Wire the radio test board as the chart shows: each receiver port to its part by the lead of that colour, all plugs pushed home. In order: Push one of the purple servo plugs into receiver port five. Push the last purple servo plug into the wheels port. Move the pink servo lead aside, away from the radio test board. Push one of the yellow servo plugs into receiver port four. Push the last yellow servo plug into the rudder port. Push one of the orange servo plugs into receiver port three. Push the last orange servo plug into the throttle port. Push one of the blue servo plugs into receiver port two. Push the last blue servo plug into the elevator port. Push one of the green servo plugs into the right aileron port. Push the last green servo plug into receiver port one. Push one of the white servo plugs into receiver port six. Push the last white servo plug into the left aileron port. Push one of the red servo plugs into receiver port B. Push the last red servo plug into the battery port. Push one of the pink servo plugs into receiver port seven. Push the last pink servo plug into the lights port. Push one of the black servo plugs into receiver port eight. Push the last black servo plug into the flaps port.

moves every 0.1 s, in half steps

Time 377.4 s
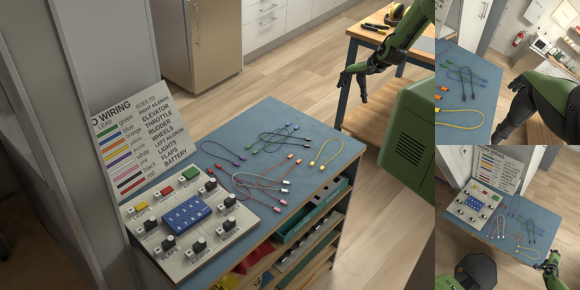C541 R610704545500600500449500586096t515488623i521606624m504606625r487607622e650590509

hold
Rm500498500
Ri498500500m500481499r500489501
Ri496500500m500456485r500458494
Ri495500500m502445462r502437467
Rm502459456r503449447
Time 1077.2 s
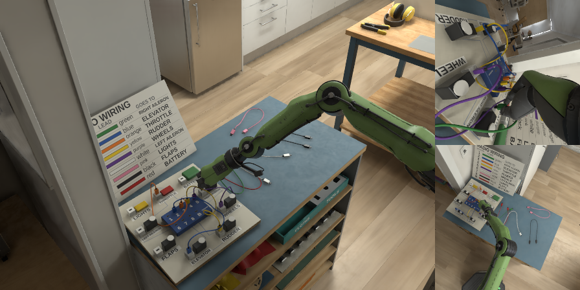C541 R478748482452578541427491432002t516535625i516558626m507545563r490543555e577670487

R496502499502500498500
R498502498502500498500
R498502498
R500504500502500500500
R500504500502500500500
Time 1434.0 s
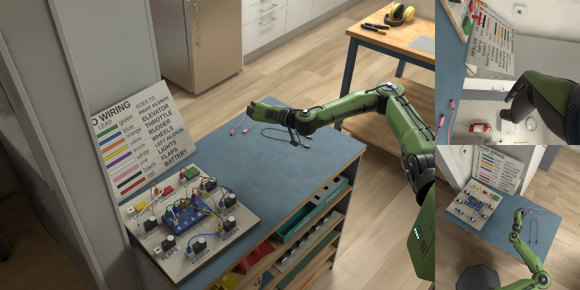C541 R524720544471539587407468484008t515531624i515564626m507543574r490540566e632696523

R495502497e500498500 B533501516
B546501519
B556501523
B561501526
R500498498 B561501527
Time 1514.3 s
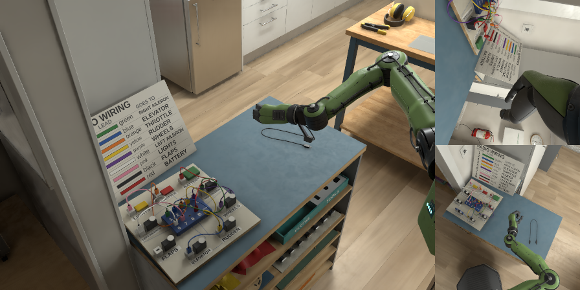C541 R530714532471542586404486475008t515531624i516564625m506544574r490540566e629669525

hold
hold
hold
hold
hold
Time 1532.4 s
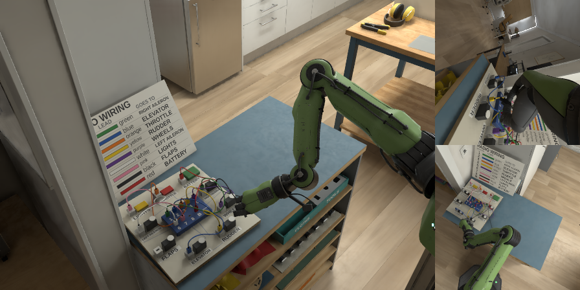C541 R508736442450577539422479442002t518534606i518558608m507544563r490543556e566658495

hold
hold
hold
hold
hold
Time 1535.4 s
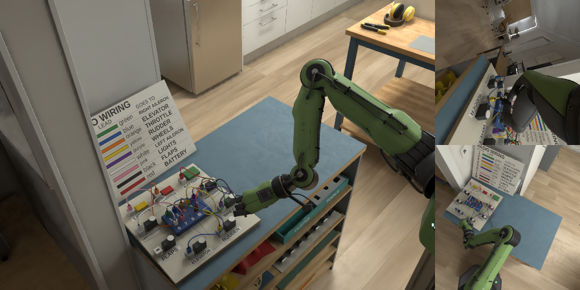C541 R508736442450577539422479442002t518534606i518558608m507544563r490543556e566658495

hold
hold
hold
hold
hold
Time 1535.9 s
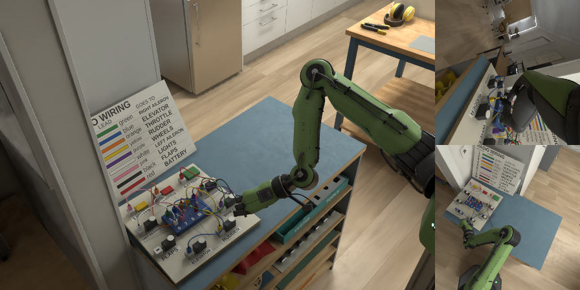C541 R508736442450577539422479442002t518534606i518558608m507544563r490543556e566658495

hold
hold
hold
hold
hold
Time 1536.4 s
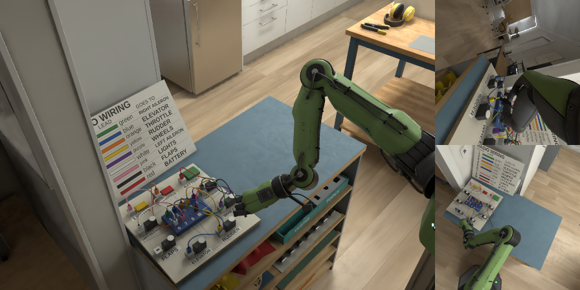C541 R508736442450577539422479442002t518534606i518558608m507544563r490543556e566658495

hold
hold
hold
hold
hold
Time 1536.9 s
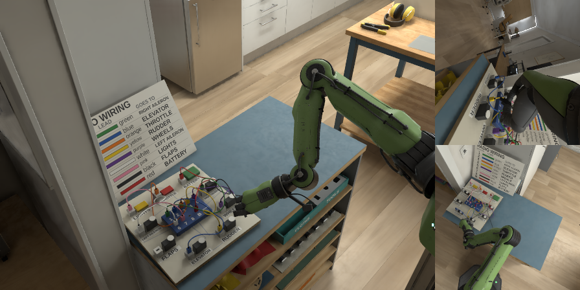C541 R508736442450577539422479442002t518534606i518558608m507544563r490543556e566658495

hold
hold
R504504501
R519520504503498493500
R536540509506496489500
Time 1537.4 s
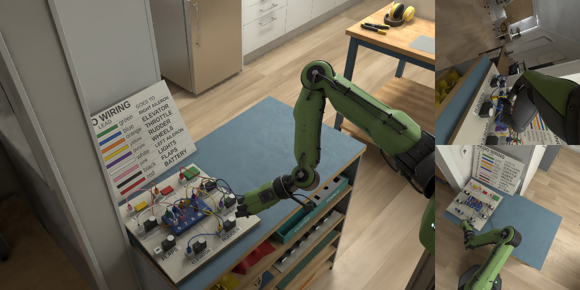C541 R511739443451578540422481441002t518534606i518558608m507544563r490543556e567660496

R551560512507496482500
R556570514506494478500t499504498i501495497
R543570512502494479500
R529562511499492482500
R518550509497492486500
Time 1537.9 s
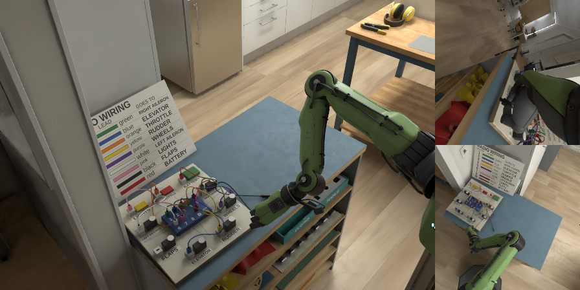C541 R521755446462584539424495436003t517534606i518558608m507544563r490543556e573671501

R513538506498492488500
R507522503
hold
hold
hold
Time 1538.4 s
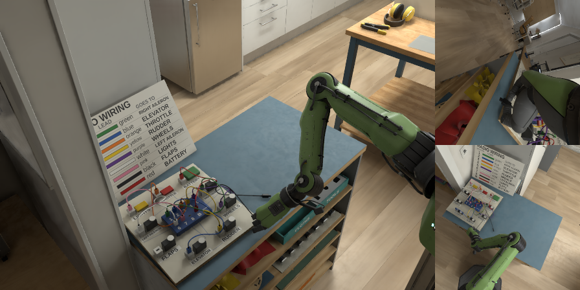C541 R523759447465586537425498434003t517534606i518558608m507544563r490543556e574673503

R500508502498498498500
R500516502494496499500
R500518502494496499500
R500516502494496499500
R500514500496496499500
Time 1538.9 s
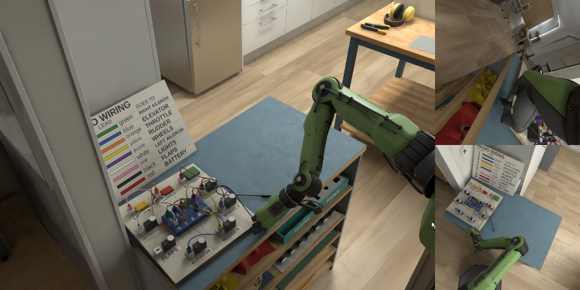C541 R523763447464587533427496432003t517534606i518558608m507544563r490543556e580680506

R500510498
R500506500498498500500
R500502500
hold
hold
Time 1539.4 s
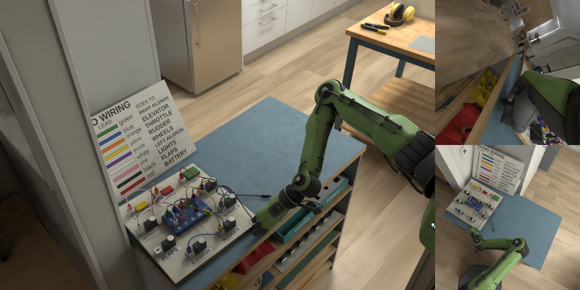C541 R523764447464588531428495431003t517534606i518558608m507544563r490543556e582683506

Rt500502499i500498499
Rt501500500i500499500
Rt500498500i500502500
Rt500496501i500503500
Rt500495501i500504500
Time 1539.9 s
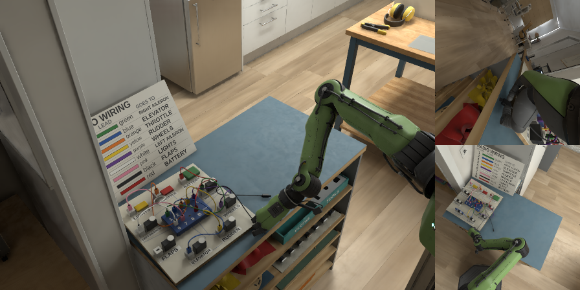C541 R523764447464588531428495431007t517531607i518560608m507544563r490543556e582683506

Rt500496500i499506500m500499503r500499502
Rt500499499m500500506r500499505
Rm500500506r500499505
R500496500502502500500m500500506r500499506
R500486500504504501500i500500499m500499505r500499505
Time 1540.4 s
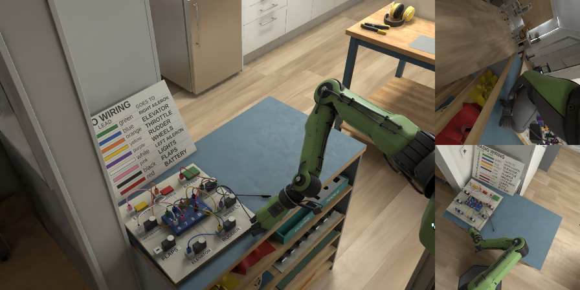C541 R523764447464588532427495431011t517529606i517566608m507544571r490541563e582682506

R502478498507506503500r500499504
R501472496507506505500
R501472494507506505500
R501474496505504503500m500501501
R501478496505504505500
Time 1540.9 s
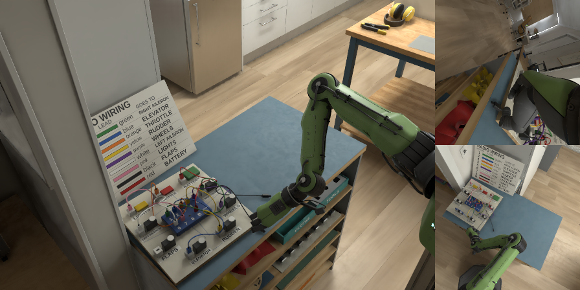C541 R523757446463585538424496435011t517529606i517565607m507543574r490540566e575674503

R502480498503502507500
R502486498502502508500
R500490500
hold
hold
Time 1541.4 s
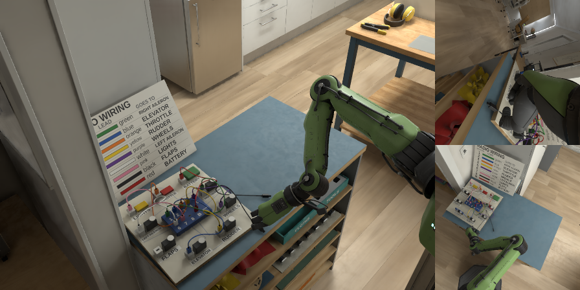C541 R523754446460583540424494436011t517529606i517565607m507544574r490540566e578677505

hold
hold
hold
hold
hold
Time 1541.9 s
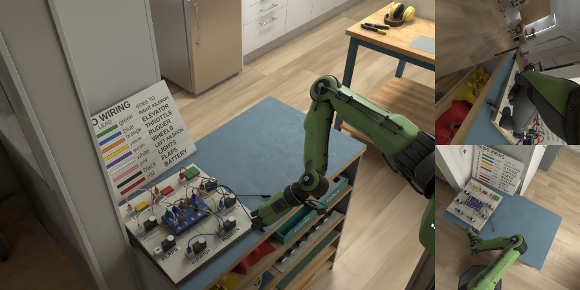C541 R523754446460583540424494436011t517529606i517565607m507544574r490540566e578677505

hold
hold
hold
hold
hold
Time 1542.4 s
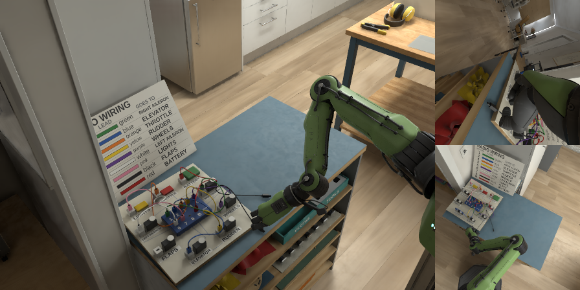C541 R523754446460583540424494436011t517529606i517565607m507544574r490540566e578677505

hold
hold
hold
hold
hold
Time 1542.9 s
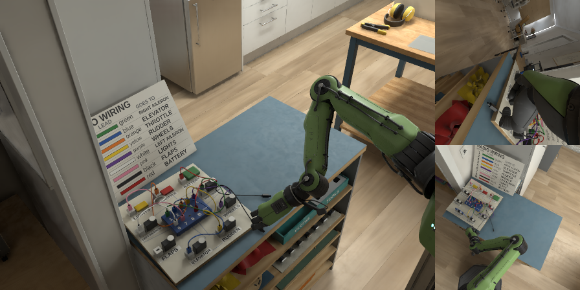C541 R523754446460583540424494436011t517529606i517565607m507544574r490540566e578677505

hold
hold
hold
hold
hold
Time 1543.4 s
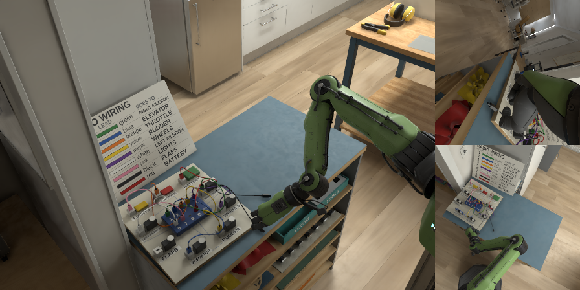C541 R523754446460583540424494436011t517529606i517565607m507544574r490540566e578677505

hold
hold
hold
Ri500500501
Rt501497504i499504506
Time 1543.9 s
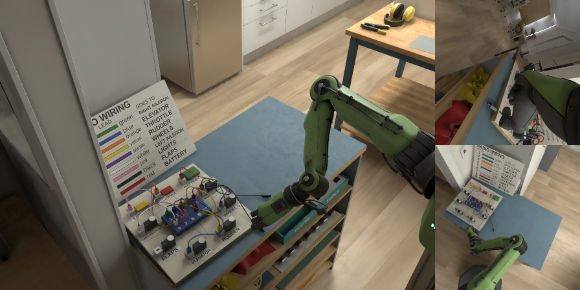C541 R523754446460583540424494436011t517529606i517566608m507544574r490540566e578677505

Rt501487514i498516515
Rt502472518i498530516
Rt499469513i499533509
Rt499474504i500522501
Rt497486499
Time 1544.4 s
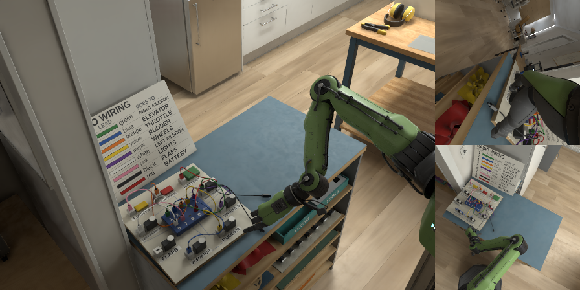C541 R523754446460583540424494436067t518493625i515604624m507544574r490540566e578677505

Rt497492498i500502499
hold
R498496498498498502500t499506501i500496501
R488476490499498506500t500511501i500490500
R478454480498496513500t500512501i500490500
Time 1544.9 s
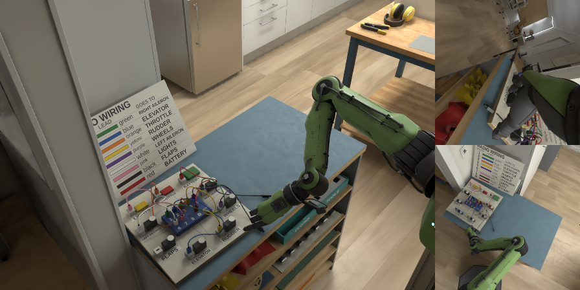C541 R521751445457582539425492435057t515497625i515594626m507544574r490540566e580679505

R468432470498494519500t500512500i500492499
R460420463496494521500t500511500i500490500
R460414461494492522500t500511500i500488500
R457416459492490520500t500511500i500488500
R453428456485486515500t500510500i500489500
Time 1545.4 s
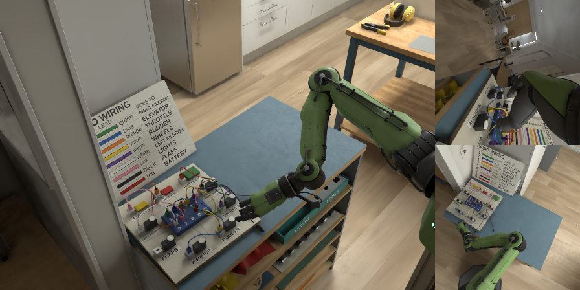C541 R510731435441575530433475430033t515513625i515578626m507544574r490540566e575669503

R448442455479482508500t500509500i500488500
R450466461477480498500t500509500i500487500
R455486468476478492500t500509500i500494500
R465502476475478487500t500507500i500497500
R472506483476478482500t500504499i501494499m500500499
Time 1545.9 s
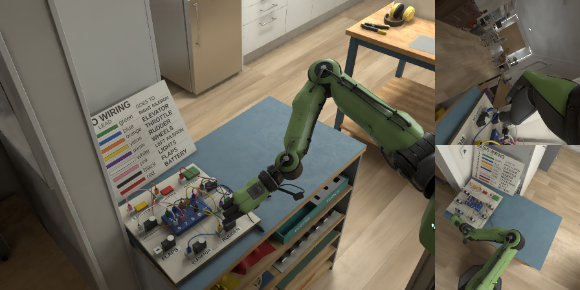C541 R499726426442582503444464426014t515526625i515566626m507544574r490540566e572661500

R478506490478480480500t500502500i500498500m499500500
R483506495477480478500t500502499i500497499
R489504498477480478500t500507499i500495499m500500498r500500498
R494502503479480476500t500501500i500499500m500499500r500500501
R498500509481482475500t500503499i500497499m500500499r500500499
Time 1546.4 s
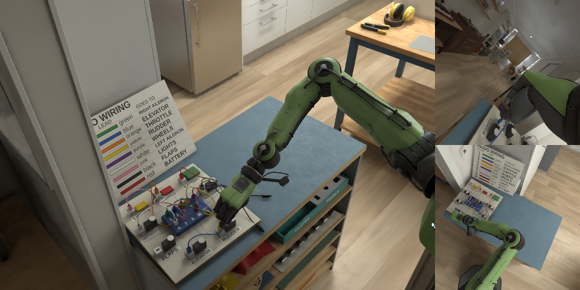C541 R496727424461590478449460424006t515531624i516560625m506543573r490540565e572660500

R502496512481482475500t499499501i499504501m500500501r500500501
R507494515481482473500t500500501m500500501
R510492520482482471500
R515494526486484470500
R518496529488486470500
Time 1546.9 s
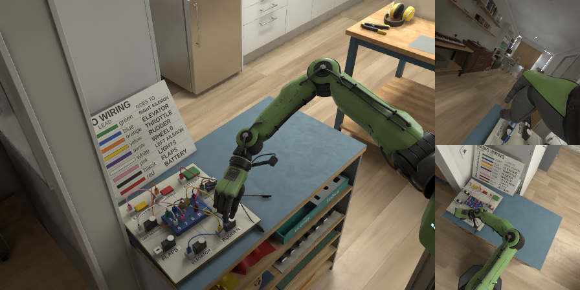C541 R499726428486591462451460423008t515530625i515563626m506543574r490540566e571660499

R521500533492490467500
R523508534493492465500
R523520536499496464500
R523532536503500463500
R523544536507504464500
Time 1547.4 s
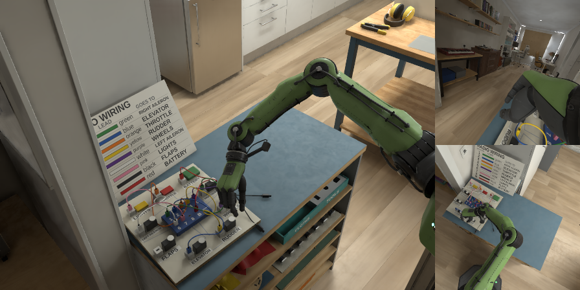C541 R507730438518589458443474422008t515530625i515563626m506543574r490540566e569658497

R523552534510506466500
R525562534512510467500
R525566534514512469500
R527568533517512470500
R527564532515510473500
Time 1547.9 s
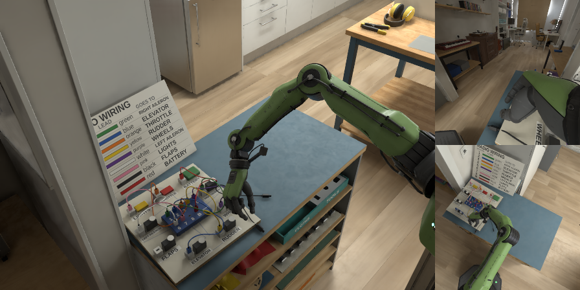C541 R515746447540585464433501426008t515530625i515563626m506543574r490540566e564660494

R523554526514508479500
R516540519511506484500
R508522511506504491500
R503508504504502497500
hold
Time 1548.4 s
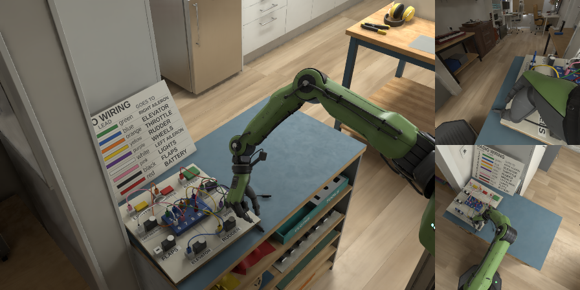C541 R518753451547582468430512430008t515530625i515563626m506543574r490540566e562662492

hold
R508510486497498507500
R516518477494498513500
R516522477497500515500
R511518484501502514500
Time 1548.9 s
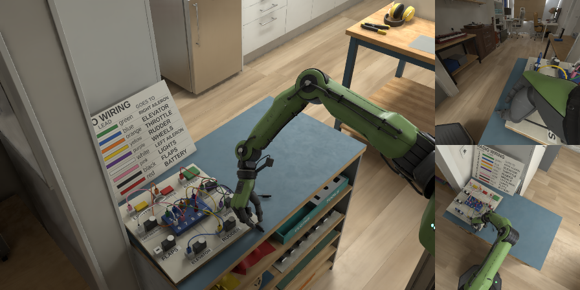C541 R520756447541585466430506429008t515530625i515563626m506543574r490540566e564664494

R506516489504502509500
R502514491503502506500
R501512496503502504500
R500508500
R503504504
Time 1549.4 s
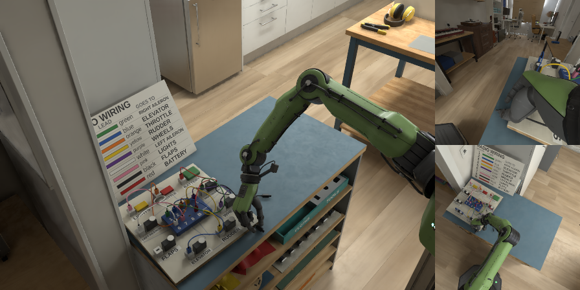C541 R521760446536588468429504430008t516530625i515563626m506543574r490540566e565665495

R503506504
R500506502502502500500
R500506502
R500504502502502502500t499500500
R502504502
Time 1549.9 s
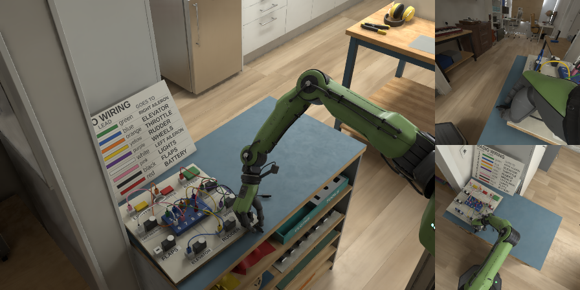C541 R521761446535588468428504431008t515530625i515563626m506543574r490540566e565665496

hold
R500502500
hold
hold
hold
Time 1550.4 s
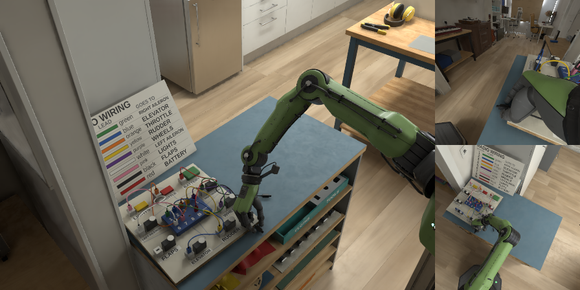C541 R521762447535588469428504431008t515530625i515563626m506543574r490540566e565665496

hold
hold
hold
hold
hold
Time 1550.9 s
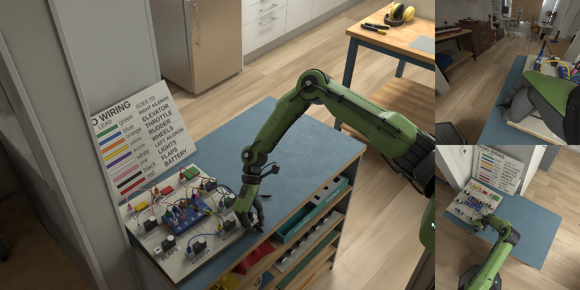C541 R521762447535588469428504431008t515530625i515563626m506543574r490540566e565665496

hold
hold
hold
hold
hold
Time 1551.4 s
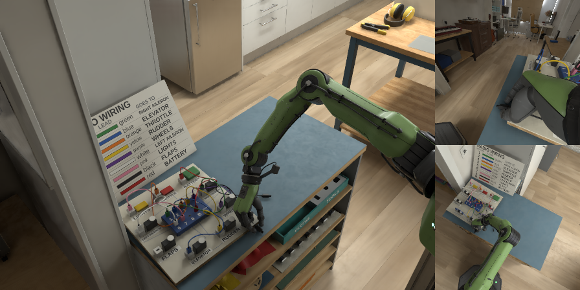C541 R521761447535588469428504431008t515530625i515563626m506543574r490540566e565665496

hold
hold
hold
hold
hold
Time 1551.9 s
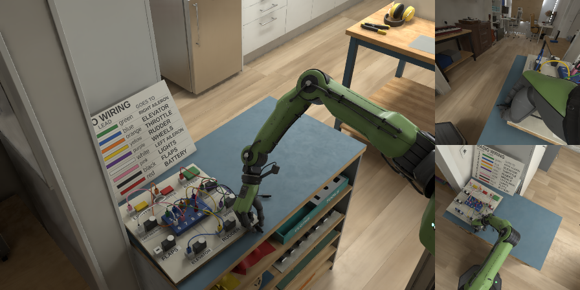C541 R521761447535588469428504431008t515530625i515563626m506543574r490540566e565665496

R500502502505500493500
R498502502508500488500
R498502502509498484500
R498500502509498484500
R501500504506500489500
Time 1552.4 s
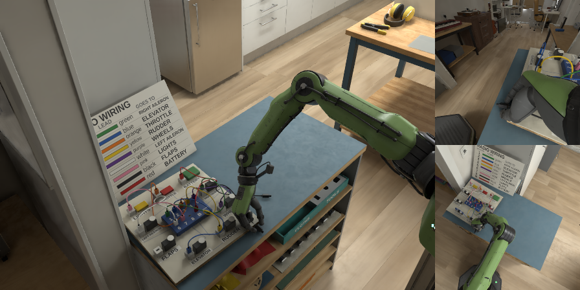C541 R521762447544586474429515431008t515530625i515563626m506543574r490540566e560663491

R503502506503500495500
R505502505500500498500
R505502505
hold
hold
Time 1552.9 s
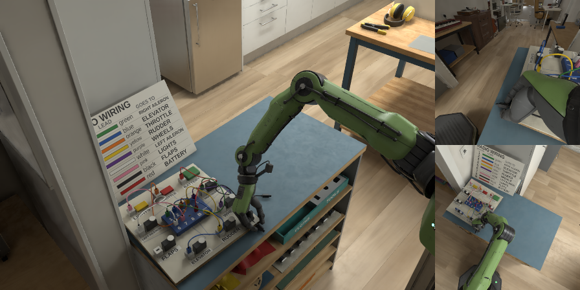C541 R522762448546585474429517431008t515530625i515563626m506543574r490540566e560662490

hold
Rt500507500i501494500
hold
Ri501494500
Rt500504499i500496499
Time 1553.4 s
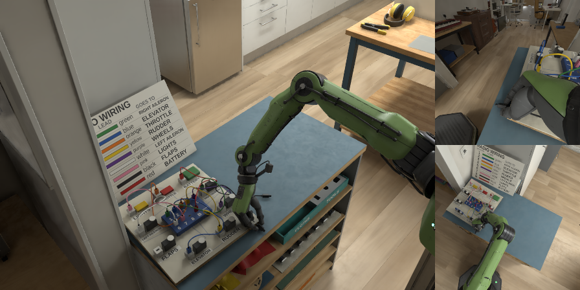C541 R522762449546585474429517431003t515533625i516560626m506543574r490540566e560662490

Rt501508497i501492497m500500498r500500499
Rt501512495i502488495m500500497r500500497
R502496500498500498500m500500497
R500488500495498497500t500506498i501494498m500500497r500500497
R500478498493496495500t499503500i500497500m500500497r500500497
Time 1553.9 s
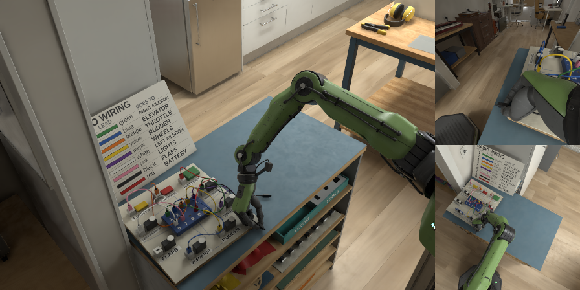C541 R522760449547584473430517430000t516537623i516557625m506544571r490541562e560662491

R500472498493494493500m500500497
R500468498490494492500m500500497r500501498
R502466498490494492500t500504499i501495498
R502476498
hold
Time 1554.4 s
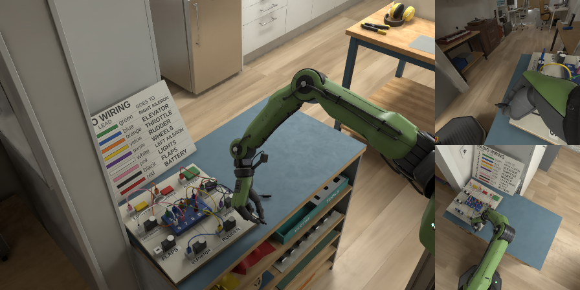C541 R522753448553579470434516427000t515537624i516557625m506544567r490541560e560661490

R500498500500500498500
R500500500
hold
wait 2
R502490500495498497500t501508498i501492498m500500499
R504478499493496495500t501509497i501491497m500501498r500501498
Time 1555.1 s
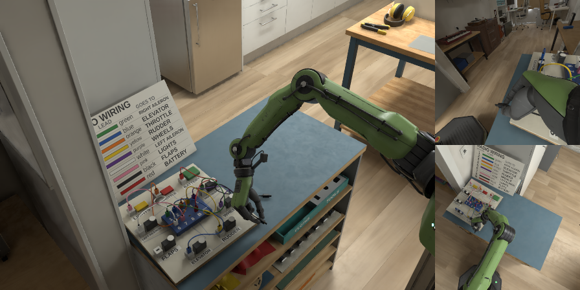C541 R522753448554578469435516426000t515537624i516557625m506544567r490542560e560661490

R506466501490494492500m500500497
R508462500490494490500m500500497r500501497
R506474499493496493500m500501498
Rm500501498
hold
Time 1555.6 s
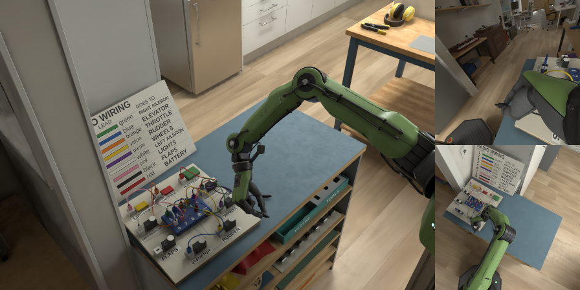C541 R524746448559573466438515423000t515538624i516556625m506545563r490543556e561660491

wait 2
R502498500
R502492500
R500482500e500482500
R500468500e500468500
R502456500e500460498
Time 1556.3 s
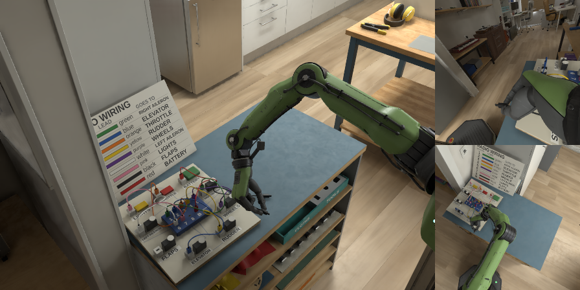C541 R524743448559573466438515423000t515538624i516556625m506545563r490543556e561657491

R502444500e500450498
R502440500e500450498
R502442500e500450498
R502446500e500452500
R502450500e500454500
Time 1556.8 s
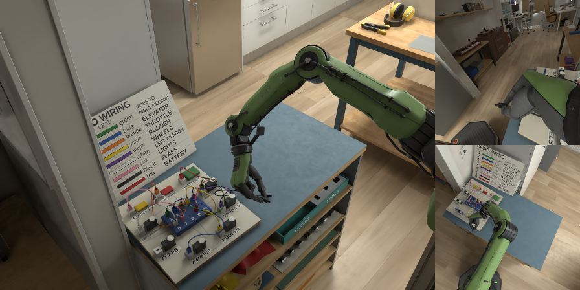C541 R523727448560573466439514422000t515538624i516556625m506545563r490543556e561644491

R504450499e500454500
R504450499e500454500
R504450499e500454500
R502450502e500452500
R502452502e500454500
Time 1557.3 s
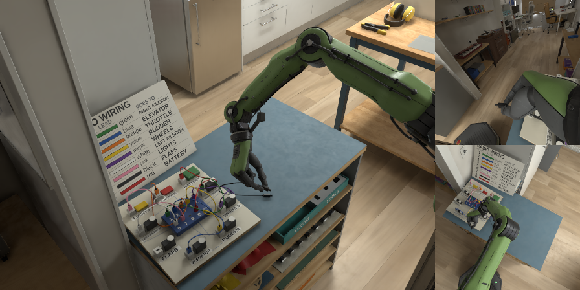C541 R523716448560573466439514422000t515538624i516556625m506545563r490543556e561631491

R504454499e500454500
R504460499e500456500
R502472500e500466500
R502486500
hold
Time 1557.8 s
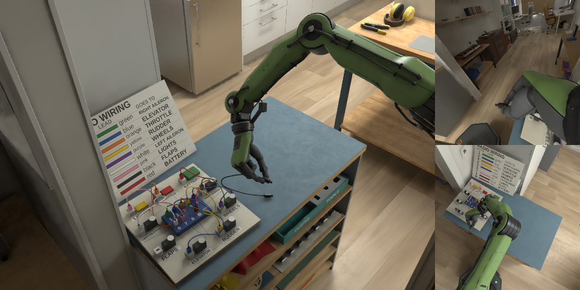C541 R524708448559573466438515423000t515538624i516556625m506545563r490543556e561622491

hold
hold
R500498500
hold
hold
